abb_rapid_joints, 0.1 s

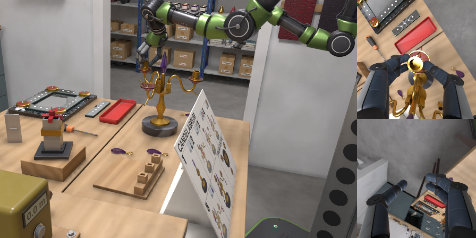R joints -19 -2 115 -38 -63 -125, 564 -138 315, 41 2 -91, -80 49 -35, 38, tips 0 -28 146, 12 27 146, -12 27 146. L joints 15 29 69 33 -96 61, 687 324 254, 34 13 -93, -18 -96 -20, 28, tips 0 23 145, 12 -22 147, -12 -23 147. Torso joints 833. Base. Camera -289 1292 602, 58 -72 -39, -75 -65 9
T_ROB_R: MoveAbsJ [-18.6,-2.4,115.0,-38.1,-63.3,-125.4], vmax, fine, tool0;
T_ROB_R: g_MoveTo 37.9;
T_ROB_R: Set_thumb [0.0,-28.1,145.5];
T_ROB_R: Set_index [11.5,27.2,146.1];
T_ROB_R: Set_middle [-11.5,26.7,146.3];
T_ROB_L: MoveAbsJ [14.6,29.1,69.0,32.8,-96.2,60.9], vmax, fine, tool0;
T_ROB_L: g_MoveTo 28.0;
T_ROB_L: Set_thumb [0.0,22.7,145.0];
T_ROB_L: Set_index [11.5,-21.8,147.1];
T_ROB_L: Set_middle [-11.5,-22.9,146.6];
Set_torso [833.4];
Set_base [0.0,0.0,0.0];

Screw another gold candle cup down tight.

T_ROB_R: MoveAbsJ [-18.6,-2.2,114.7,-38.1,-63.2,-125.4], vmax, fine, tool0;
T_ROB_R: g_MoveTo 37.5;
T_ROB_R: Set_thumb [0.0,-27.3,145.5];
T_ROB_R: Set_index [11.5,27.3,146.1];
T_ROB_R: Set_middle [-11.5,26.8,146.2];
T_ROB_L: MoveAbsJ [10.1,25.3,74.9,24.4,-78.1,95.1], vmax, fine, tool0;
T_ROB_L: g_MoveTo 29.4;
T_ROB_L: Set_thumb [0.0,23.6,145.0];
T_ROB_L: Set_index [11.5,-23.5,147.1];
T_ROB_L: Set_middle [-11.5,-22.7,146.5];
Set_base [0.0,0.1,0.0];
